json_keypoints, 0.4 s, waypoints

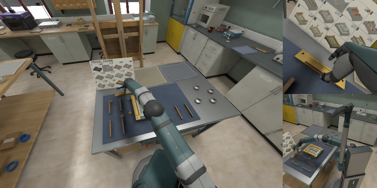R 402 718 66, -13 9 -99, 64 77 -1, 32, tips 15 14 124, 15 79 126, 7 43 74. Base. Head 36 51. Camera 2 219 776, 51 37 -78, 59 -81 0
{"arm": {"points": [417.5, 706.8, 184.9, 385.2, 698.2, 66.8, 418.0, 738.0, 66.2], "thumb": [14.8, 14.4, 124.4], "index": [14.9, 79.1, 125.6], "middle": [6.6, 43.1, 74.1]}, "base": [0.0, 0.0, 0.000], "head": [0.627, 0.891]}

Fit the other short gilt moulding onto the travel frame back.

{"arm": {"points": [417.4, 708.7, 147.3, 385.4, 701.3, 29.0, 418.4, 741.3, 28.9], "thumb": [15.0, 13.8, 124.4], "index": [14.6, 78.9, 125.7], "middle": [6.6, 43.1, 74.2]}, "head": [0.629, 0.891]}
